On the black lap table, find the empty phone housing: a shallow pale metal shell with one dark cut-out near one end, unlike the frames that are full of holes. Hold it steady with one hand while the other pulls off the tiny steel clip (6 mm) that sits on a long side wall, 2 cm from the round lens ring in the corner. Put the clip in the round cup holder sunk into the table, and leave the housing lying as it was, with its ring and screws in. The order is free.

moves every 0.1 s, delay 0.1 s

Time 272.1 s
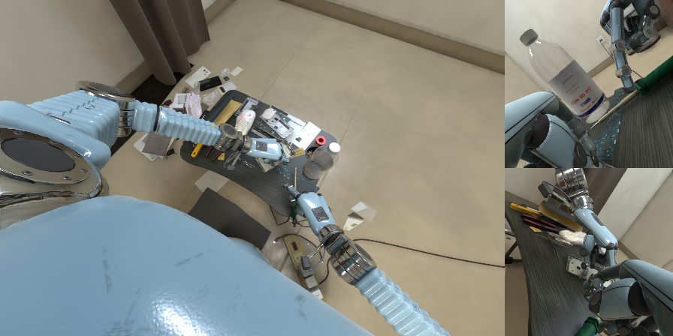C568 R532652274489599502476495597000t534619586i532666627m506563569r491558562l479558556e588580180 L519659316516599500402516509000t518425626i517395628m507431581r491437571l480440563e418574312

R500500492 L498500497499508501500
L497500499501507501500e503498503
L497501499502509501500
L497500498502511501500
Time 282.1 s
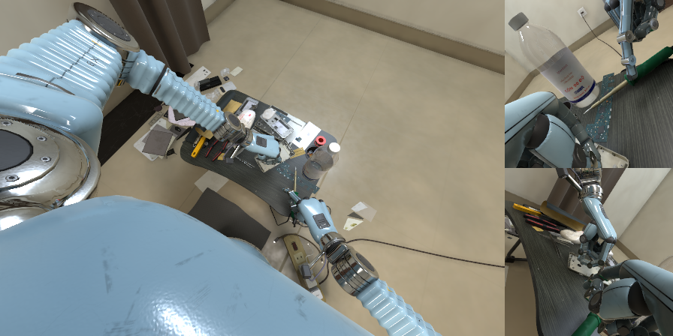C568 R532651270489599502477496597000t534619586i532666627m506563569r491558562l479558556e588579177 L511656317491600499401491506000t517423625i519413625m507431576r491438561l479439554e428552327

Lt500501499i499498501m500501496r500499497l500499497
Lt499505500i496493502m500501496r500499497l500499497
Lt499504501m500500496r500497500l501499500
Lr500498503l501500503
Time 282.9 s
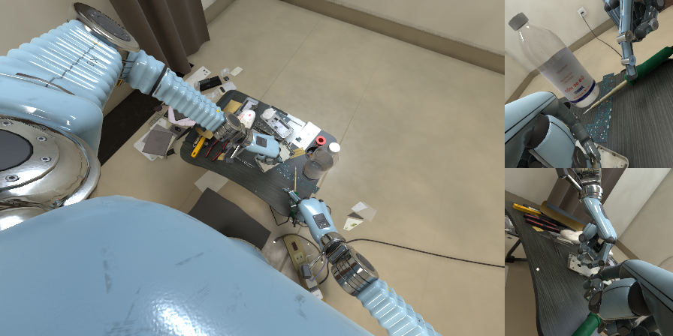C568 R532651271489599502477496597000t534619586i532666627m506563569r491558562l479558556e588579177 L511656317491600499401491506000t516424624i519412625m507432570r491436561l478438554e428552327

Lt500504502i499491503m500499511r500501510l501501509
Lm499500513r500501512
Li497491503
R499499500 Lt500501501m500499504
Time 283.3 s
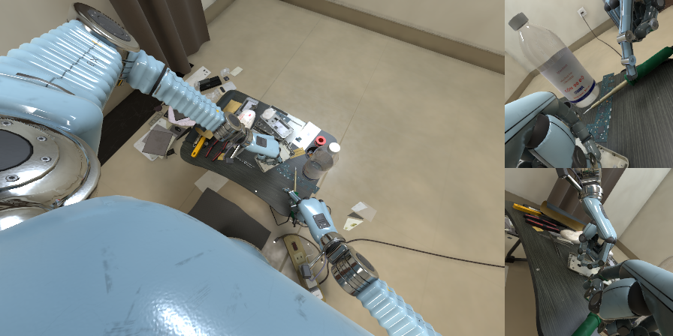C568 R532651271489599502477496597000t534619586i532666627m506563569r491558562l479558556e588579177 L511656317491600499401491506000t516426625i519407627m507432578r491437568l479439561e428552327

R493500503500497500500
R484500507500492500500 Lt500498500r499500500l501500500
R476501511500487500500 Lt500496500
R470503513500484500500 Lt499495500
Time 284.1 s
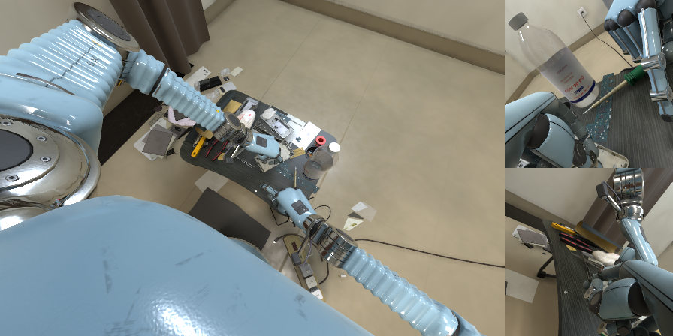C568 R515655278489599499450496586000t534619586i532666627m506563569r491558562l479558556e591583199 L511656317491600499401491506000t516425627i518403629m507429581r490437571l479439563e428552327

R490515503499495500500 Lt499499499i500501499m500503499l501500499
R494513501 Lt499498499m500503497r500500497l501500497
R497508500 Lm500502496r500500496l501500496
R500505499 Lt499498499m500501496r500500496
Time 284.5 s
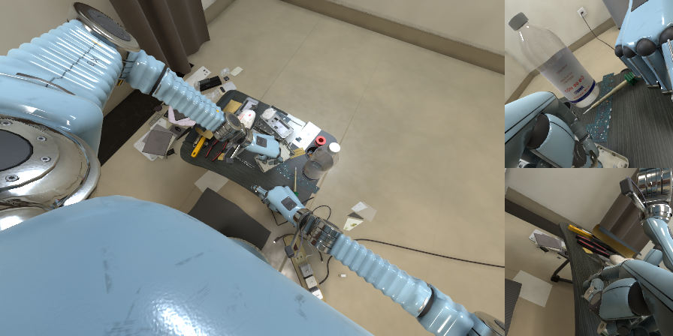C568 R509662279489599497443496582000t534619586i532666627m506563569r491558562l479558556e588586207 L511656317491600499401491506000t516425627i518404628m507429581r490437571l479439562e428552327

R500502500 Lm500501496r500500496l500500497
Li501500500l500500497
R500501500500500500500 Lm500502497
Lm500502497l501500499
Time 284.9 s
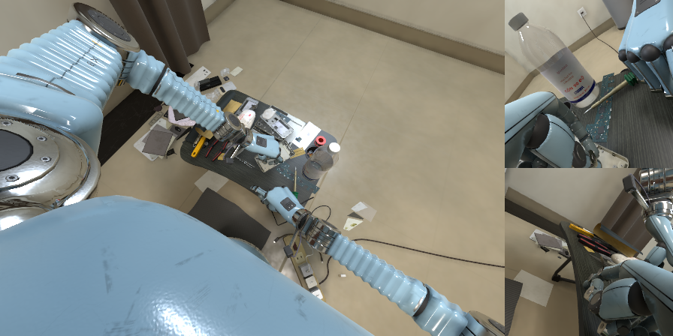C568 R509663279489599497443496582000t534619586i532667627m506563569r491558562l479558556e588586206 L511656317491600499401491506000t516424626i518404628m507429578r491437566l479439557e428552327

Lr499499499
Li499500500m500502497
hold
R500499499 Lt499499500m500502498
R500498498 Lm500502498
R501498496
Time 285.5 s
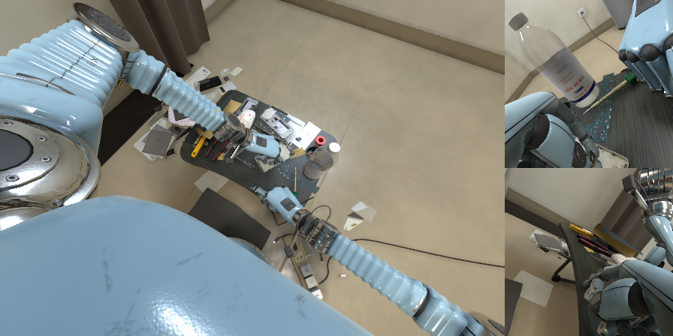C568 R509663279489599497443495582000t534619586i532667627m506563569r491558562l479558556e588586206 L511656317491600499401491506000t516424626i518404628m507430575r490437564l479439557e428552327

R501499493
R502499492
R504500493 Lm501502498
R503500496
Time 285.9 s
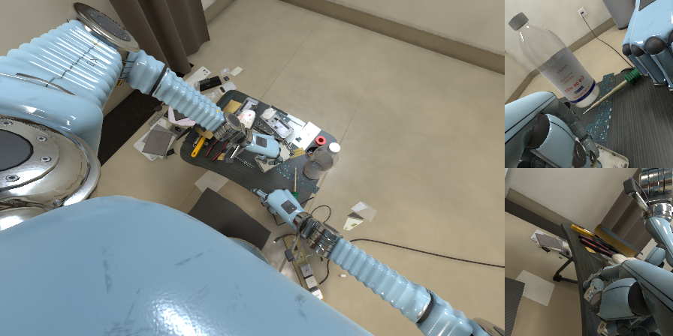C568 R510662277489599497443496582000t534619586i532667627m506563569r491558562l479558556e588586204 L511656317491600499401491506000t516425626i518404628m506430575r490437564l479439557e428552327

hold
hold
R502500500
R504500501
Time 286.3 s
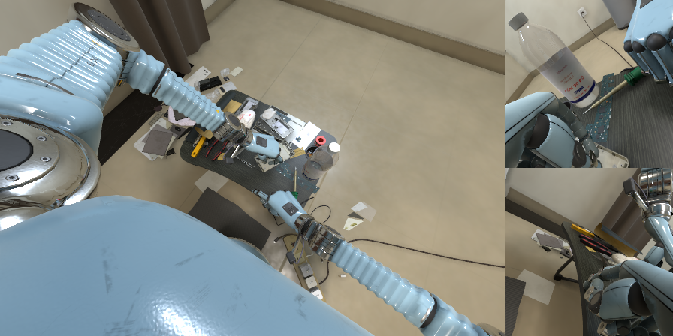C568 R511662276489599497443496582000t534619586i532667627m506563569r491558562l479558556e589585203 L511656317491600499401491506000t516425627i518404628m507430575r490437564l479439557e428552327

R505500501
R506500501
R506500501 Lr500500499
R505500501
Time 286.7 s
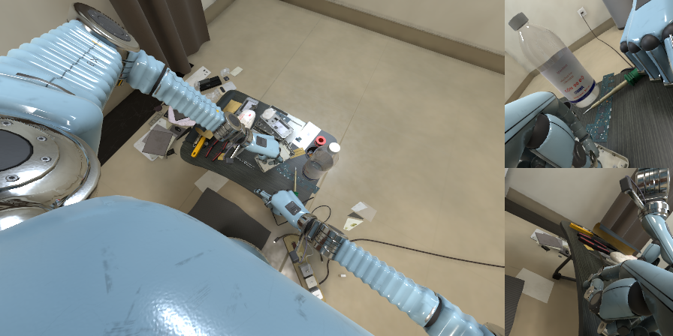C568 R513663276489599497443496582000t534619586i532667627m506563569r491558562l479558556e590584203 L511656317491600499401491506000t516425627i518404628m507430575r490437564l479439557e428552327

R504500501
R504500501
R504500502 Lr500499500
R504500502
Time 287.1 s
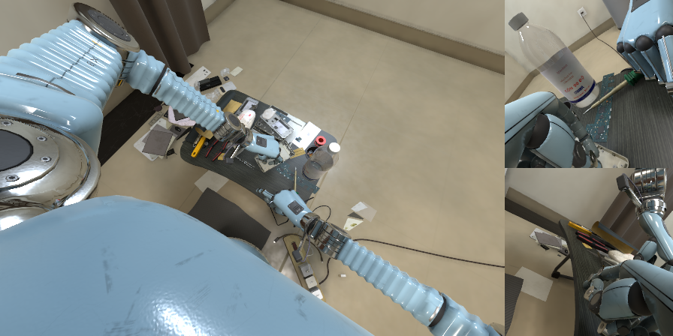C568 R515663277489599497443496582000t534619586i532667627m506563569r491558562l479558556e591583204 L511656317491600499401491506000t516425627i518404628m507430575r490437564l479439556e428552327

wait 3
R500499500
hold
R500499500
R500498500
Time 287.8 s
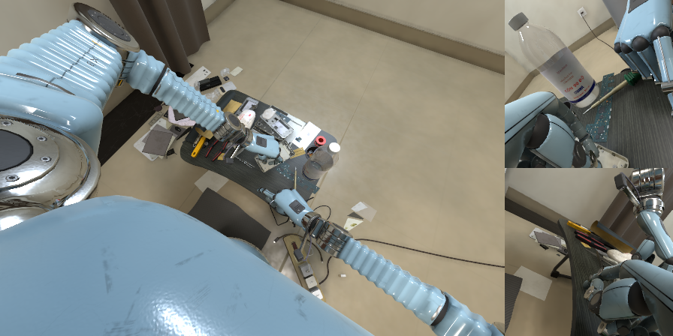C568 R516662277489599497443496582000t534619586i532667627m506563569r491558562l479558556e591582204 L511656317491600499401491506000t516425627i518404628m507430575r491437564l479439556e428552327

hold
R500497500
R501495499
R502494497
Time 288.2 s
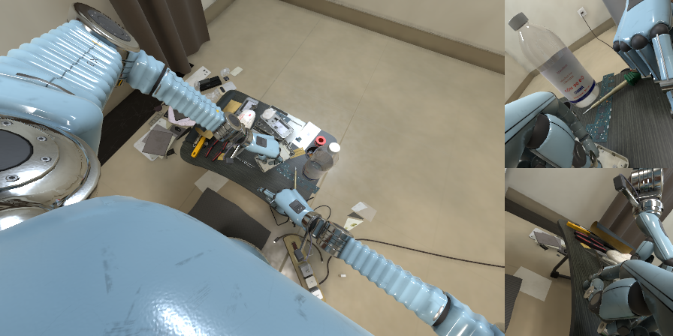C568 R516661277489599497443496582000t534619586i532667627m506563569r491558562l479558556e592582204 L511656317491600499401491506000t516425627i518404628m507430575r491437564l479439556e428552327

R504493494
R506492492
R506494493
R503497495
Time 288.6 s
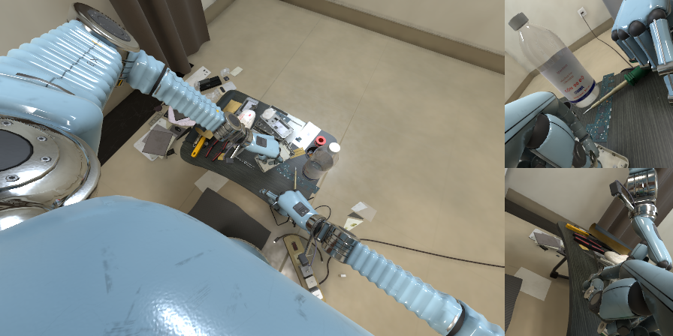C568 R518658274489599497443496582000t534619586i532667627m506563569r491558562l479558556e594579202 L511656317491600499401491506000t516425627i518404628m507430575r491437564l479439556e428552327

R501499497
hold
R500500499
hold
R499499501
R495496507495498496500
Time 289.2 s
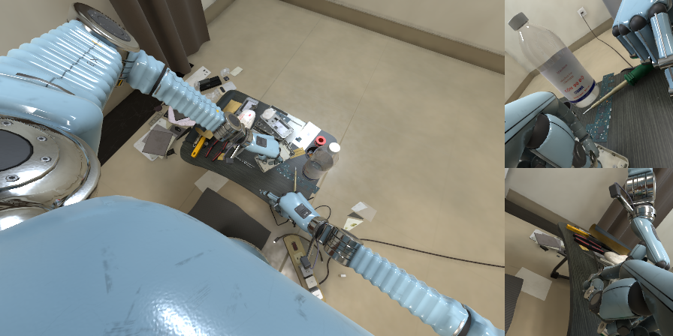C568 R519658273489599497443496582000t534619586i532667627m506563569r491558562l479558556e595578200 L511656317491600499401491506000t516425627i518404628m507430575r491437564l479439556e428552327

R492493512490496493500e509486549
R493498513492493494500e507485550
R497505511497492498500e503489538 L500499500
R500508508500493500500e501492526
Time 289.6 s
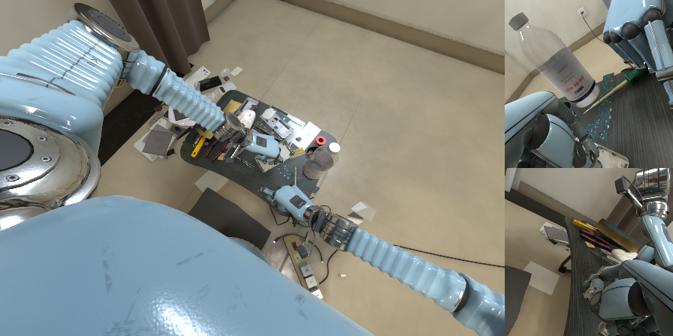C568 R518651275496599488438507578000t534619586i532667627m506563569r491558562l479558556e598569213 L513650316491600499401491506000t516425627i518404628m507430575r491437564l479439556e430547326

R503506505500494500500e501493516
R504503503e501495508
R503501501e501497503
R504500501
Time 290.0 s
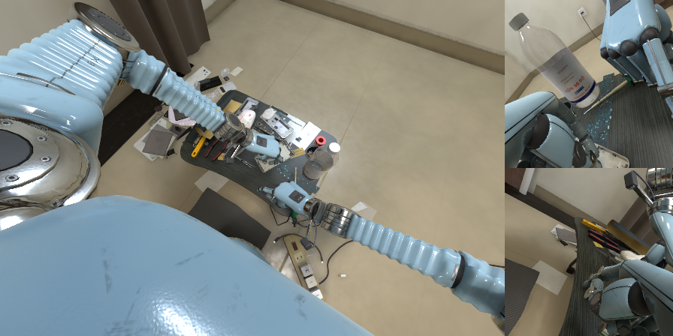C568 R517660279497599487432508573000t534619586i532667627m506563569r491558562l479558556e597572223 L511656318491600499401491506000t516425627i518404628m507430575r491437564l479439556e428552328

R504500500500501500500
R502500499500504500500
R501500497500508500500
R500500496500511500500
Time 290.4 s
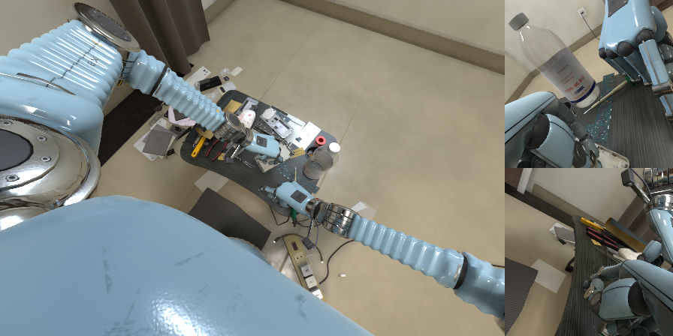C568 R520654278497599487434508575000t534619586i532667627m506563569r491558562l479558556e599566219 L513650315491600499401491506000t516425627i518404628m507430575r491437564l479439556e430547326

R500500496500513500500
R499500497501513500500
R498500498501514499500
R498500498501514499500
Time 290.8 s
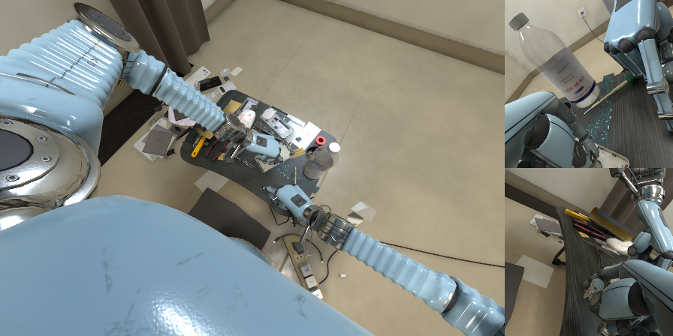C568 R520654276494599487448508585000t534619586i532667627m506563569r491558562l479558556e595574207 L513650316491600499401491506000t516425627i518404628m507430575r491437564l479439556e430547326

R498499498501514500500
R497500498500514500500
R497500498500513499500
R498500498501512499500e484513484
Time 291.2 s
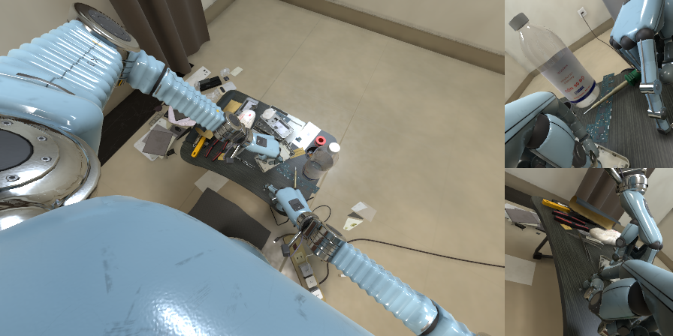C568 R519654275492599489468508594000t534619586i532667627m506563569r491558562l479558556e588582196 L513650316491600499401491506000t516425627i518404628m507430575r491437564l479439556e430547326

R499500498501510500500
R500500498500507500500
R500499498500505500500
hold
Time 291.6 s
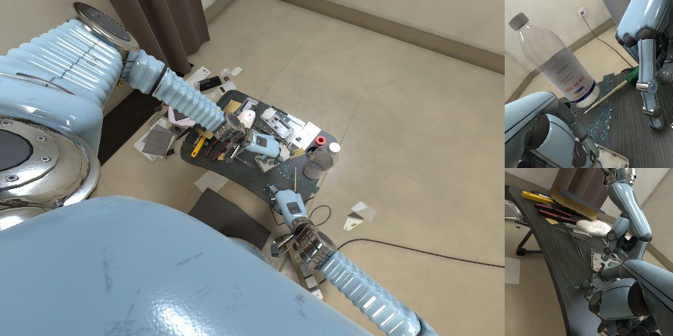C568 R517660277491599490482508598000t534619586i532667627m506563569r491558562l479558556e581592192 L511656317491600499401491506000t516425627i518404628m507430575r491437564l479439556e428552327

R500499499
R500497500
R500496499
R501493497
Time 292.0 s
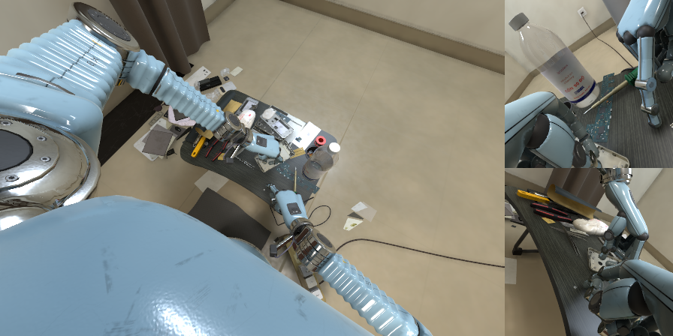C568 R517659276491599491484508598000t534619586i532667627m506563569r491558562l479558556e580592191 L511656317491600499401491506000t516425627i518404628m507430575r491437564l479439556e428552328

R502490493
R503491492
R503494492
R503497495
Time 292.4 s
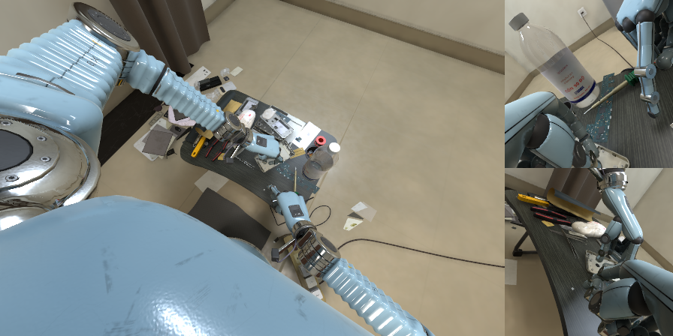C568 R518656274491599491484508598000t534619586i532667627m506563569r491558562l479558556e581590189 L511656317491600499401491506000t516425627i518404628m507430575r491437564l479439556e428552328

R501499498
hold
hold
R492506500502500500500
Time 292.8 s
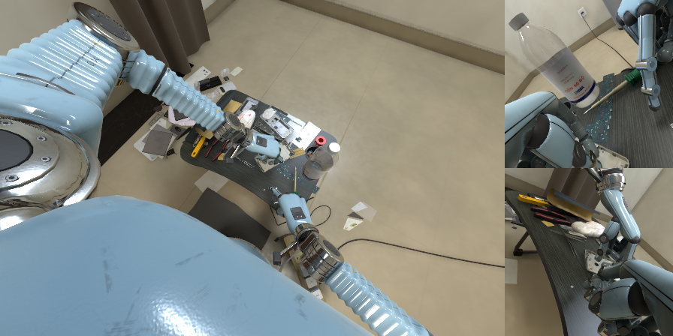C568 R519655273491599491484508598000t534619586i532667627m506563569r491558562l479558556e582589188 L511656317491600499401491506000t516425627i518404628m507430575r491437564l479439556e428552328

R486512500504500500500
R490511500
R497507500
R499504500 L500500500
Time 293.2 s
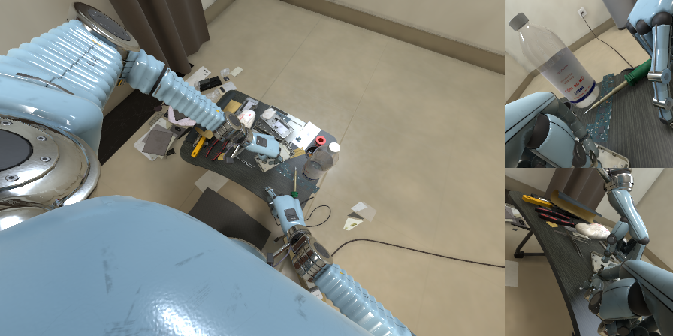C568 R515659273491599494484504599000t534619586i532667627m506563569r491558562l479558556e577593186 L511656317491600499401491506000t516425627i518404628m507430575r491437564l479439556e428552328

R499502500
R500501500
hold
hold
R501500499
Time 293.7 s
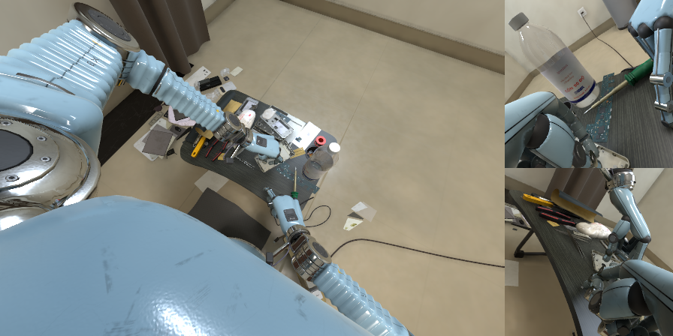C568 R515660273491599494484504599000t534619586i532667627m506563569r491558562l479558556e577593186 L511656317491600499401491506000t516425627i518404628m507430575r491437564l479439556e428552327

hold
R501500500
R501500500
R502500500
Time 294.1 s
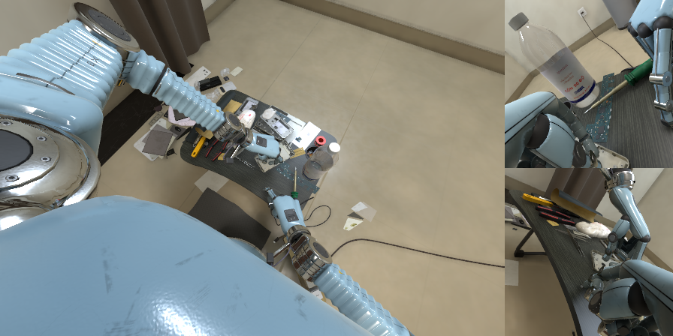C568 R515660273491599494484504599000t534619586i532667627m506563569r491558562l479558556e577593186 L511656317491600499401491506000t516425627i518404628m507430575r491437564l479439556e428552327

hold
hold
R500500500
R501501500
hold
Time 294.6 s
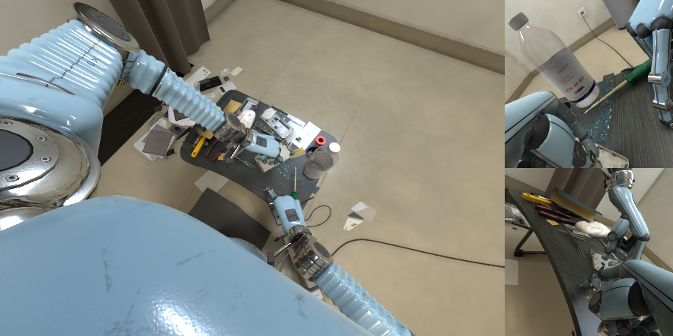C568 R516660273491599494484504599000t534619586i532667627m506563569r491558562l479558556e577593186 L511656317491600499401491506000t516425627i518404628m507430575r491437564l479439556e428552327

R501500500
R501499500
R502499500
R502499500
R503497500
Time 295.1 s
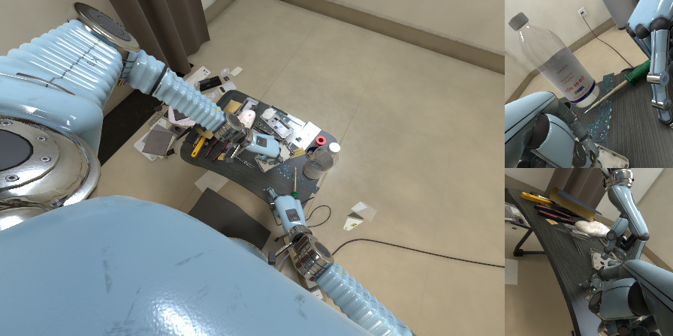C568 R516660273491599494484504599000t534619586i532667627m506563569r491558562l479558556e578592186 L511656317491600499401491506000t516425627i518404628m507430575r491437564l479439556e428552327

R504494500
R505491500
R504490500
R502494500
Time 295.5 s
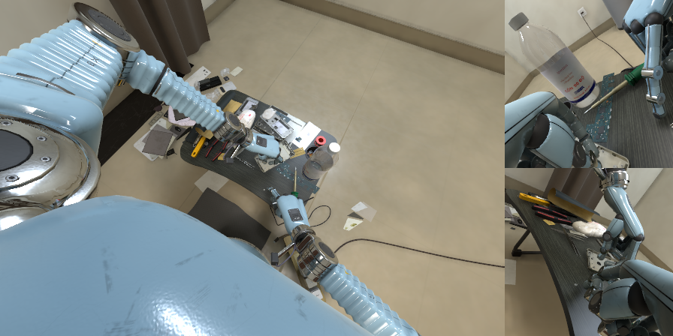C568 R518658273491599494484504599000t534619586i532667627m506563569r491558562l479558556e579591186 L511656317491600499401491506000t516425627i518404628m507430575r491437564l479439556e428552327

R501498500
hold
hold
R495501500
R490503500
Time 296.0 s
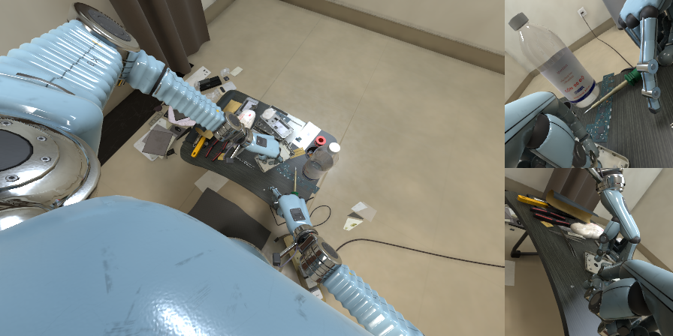C568 R519657273491599494484504599000t534619586i532667627m506563569r491558562l479558556e580590186 L511656317491600499401491506000t516425627i518404628m507430575r491437564l479439556e428552327

R490505499
R492506499
R495506499
R498504500
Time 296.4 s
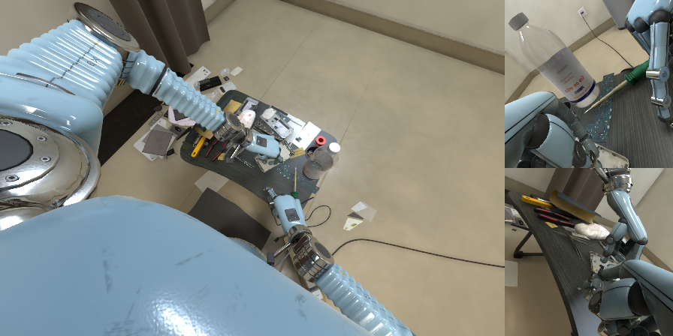C568 R515659273491599494484504599000t534619586i532667627m506563569r491558562l479558556e577593186 L511656317491600499401491506000t516425627i518404628m507430575r491437564l479439556e428552327

R499502500
R500501500
hold
hold
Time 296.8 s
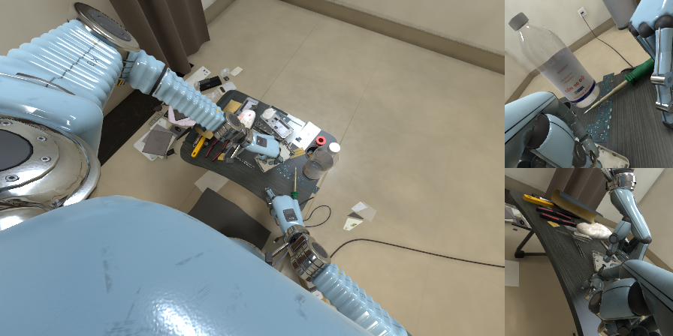C568 R514660273491599494484504599000t534619586i532667627m506563569r491558562l479558556e576593186 L511656317491600499401491506000t516425627i518404628m507430575r491437564l479439556e428552327

hold
R501500500
hold
R502500500
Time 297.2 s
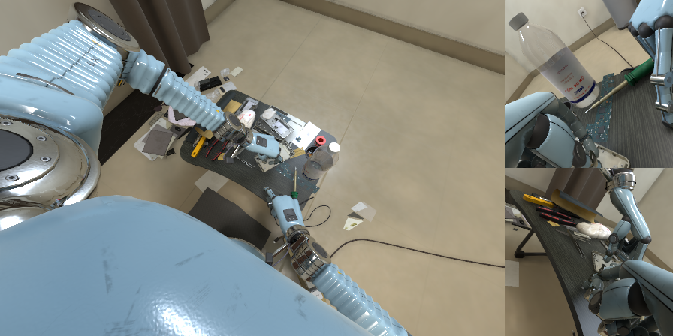C568 R514660273491599494484504599000t534619586i532667627m506563569r491558562l479558556e576593185 L511656317491600499401491506000t516425627i518404628m507430575r491437564l479439556e428552327

hold
R501500500
hold
hold
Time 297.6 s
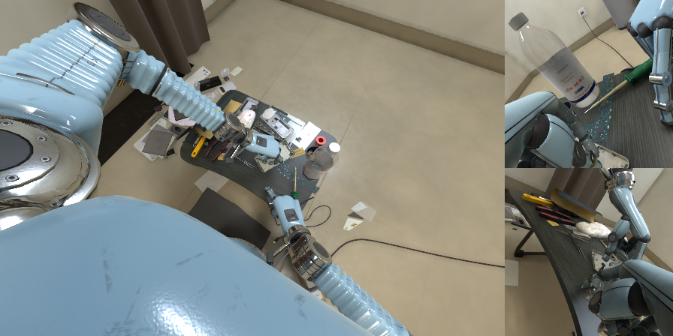C568 R515660273491599494484504599000t534619586i532667627m506563569r491558562l479558556e576593185 L511656317491600499401491506000t516425627i518404628m507430575r491437564l479439556e428552327

hold
hold
hold
hold
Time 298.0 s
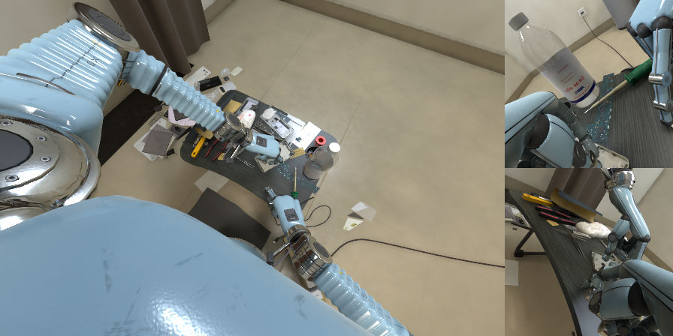C568 R515660273491599494484504599000t534619586i532667627m506563569r491558562l479558556e576593186 L511656317491600499401491506000t516425627i518404628m507430575r491437564l479439556e428552327

hold
hold
hold
hold
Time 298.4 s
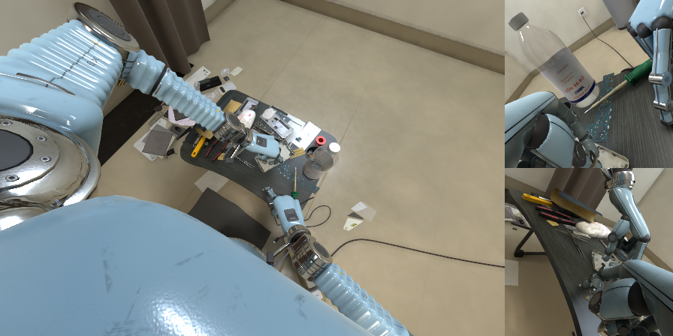C568 R515660273491599494484504599000t534619586i532667627m506563569r491558562l479558556e576593186 L511656317491600499401491506000t516425627i518404628m507430575r491437564l479439556e428552327

hold
hold
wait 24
R502491498 L499498495500506500500m500502499
R505483495501499500500 L499497490499513501500t499499499i499496500m500502501r500500502l501500502
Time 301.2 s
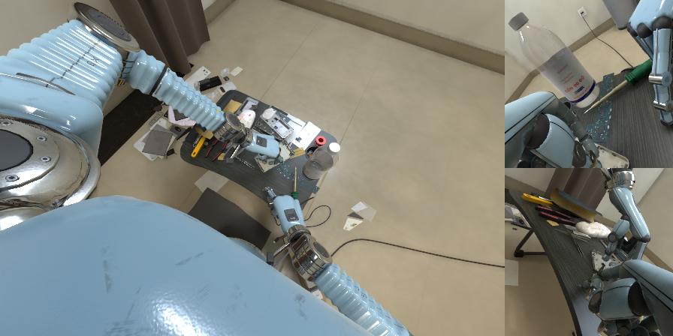C568 R515660273491599494484504599000t534619586i532667627m506563569r491558562l479558556e576593186 L511656317491600499401491506000t516425627i518404628m507430575r491437564l479439556e428552327

R512479488502497501500e520480492 L499495487498518501500t499500500i498492501m500502505r500500506l500500502
R519480482502496501500 L498495484498522501500t499501500i498491501m500501505r500500507l500499503
R522484478502495501500 L497496482498523501500i499494500m500501505r500501504l500500502
R524489477502494501500 L497497482497523501500r500500502l501500502
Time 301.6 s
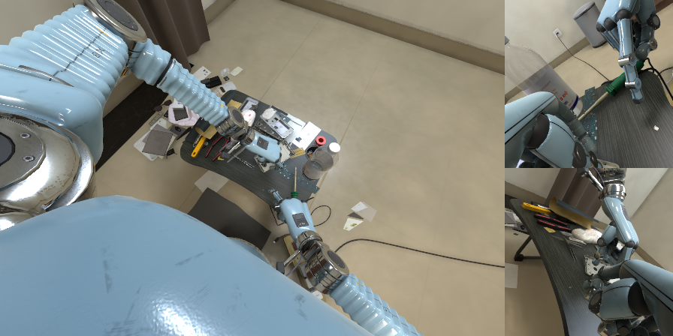C568 R520652268490599496480502598000t534619586i532667627m506563569r491558562l479558556e584585181 L511654312490599500405491531000t516426627i517396629m507430577r491437570l479439559e434548330

R526493476503494501500 L498498482497524501500l501500502
R526495476503494501500 L498498482497524501500m500500502e523499503
R522497478502495500500 L497499482497524502500l501500501e523501502
R517498483502496500500 L497500482498523502500t499496500i500502500m500501503l501501501e525502502
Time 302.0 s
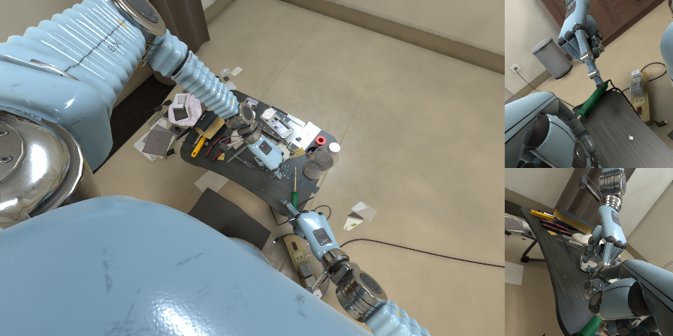C568 R531648258489599499472498596000t534619586i532667627m506563569r491558562l479558556e592570172 L509653304489599499422492563000t516426627i517394628m507431578r491437572l479438561e443546332

R513499488 L498501482498523501500t499494499e527503501
R509499491500498500500 L498502482497524501500t499495499
R505500495 L498502482497524501500t499500499l500500501
R502500498500500500500 L498503482498522501500
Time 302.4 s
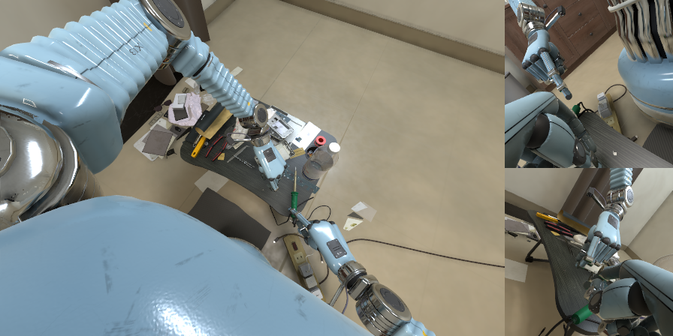C568 R537647253489599500467496594000t534619586i532667627m506563569r491558562l479558556e593563167 L508654296487599500450494586000t516425627i517394628m506429579r491437572l480439562e454548333

L498503485499519501500t499500499i500502500
L498503488498516501500t499496500i500497500
L499502491499511501500t499494500
L499502493499507501500t499496499i499497500
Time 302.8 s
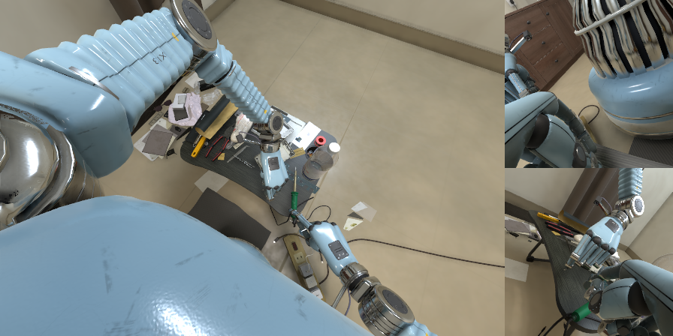C568 R537647252489599500467496594000t534619586i532667627m506563569r491558562l479558556e593562167 L507655290486599501477496597000t516426627i517394628m506431579r491437572l479439563e465551331

L500501496500504500500t498498499i499497500
Lt499495499
L500499500500500500500t498493498i500500499m501502499r499500497l501500498
Lt498498499i500502500m501502501r499500500l501500500
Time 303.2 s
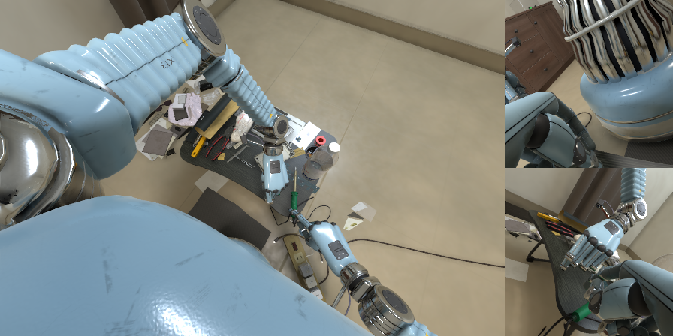C568 R537647252489599500467496594000t534619586i532667627m506563569r491558562l479558556e593562167 L507656288486599502485496599000t516425627i516389628m506429580r491437572l479439563e468551330

Lt498492497
hold
Lt498499499i500502500
Lt498505500
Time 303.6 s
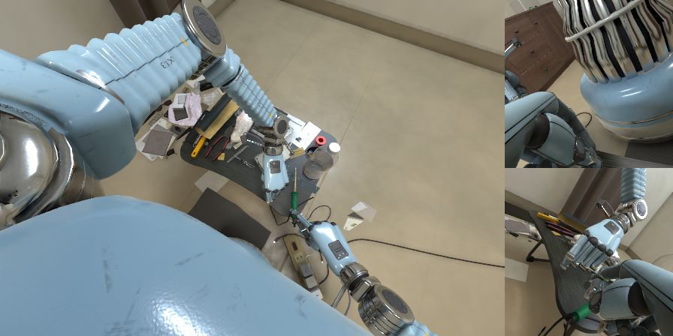C568 R537647252489599500467496594000t534619586i532667627m506563569r491558562l479558556e593562167 L507656288486599501484497599000t517421626i516390628m507429580r490437572l479439563e468551330

Li500502500
Li500502500
Lt498496500i500502500
Li500502500
